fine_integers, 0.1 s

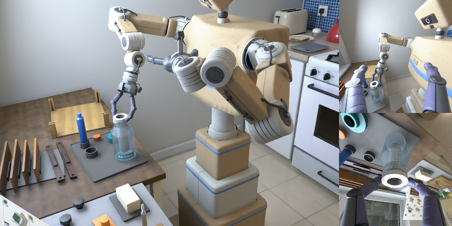R 422 -118 201, 44 24 -87, -46 89 1, 53, tips 0 -37 146, 0 33 147. L 321 151 500, -28 -96 -7, -96 28 2, 126, tips 0 75 146, 0 -74 147. Base. Camera 759 990 773, -40 -80 -45, -88 47 -4
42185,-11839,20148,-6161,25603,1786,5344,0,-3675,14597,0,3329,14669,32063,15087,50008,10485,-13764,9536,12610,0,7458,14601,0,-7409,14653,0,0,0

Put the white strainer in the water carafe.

42186,-11854,20113,-6155,25603,1784,5951,0,-4021,14590,0,3740,14666,32060,15091,50009,10484,-13775,9539,12610,0,7458,14600,0,-7410,14652,-2,-2,0
